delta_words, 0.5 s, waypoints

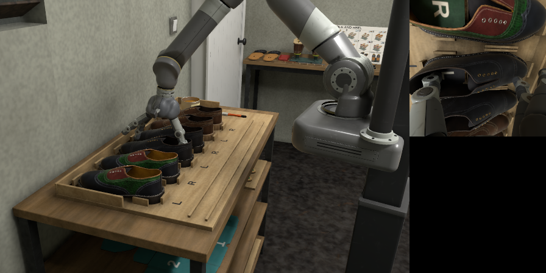R -150 555 1280, -13 99 4, -94 -14 32, 152, tips 0 -93 176, 30 125 157, 0 91 178, -30 125 157. Base. Camera 641, 1 39 92, 100 -2 0

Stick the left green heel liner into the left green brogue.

R down 2 away 2 tipaway 0t500501500i500500500m500500500r500500500 B500500500
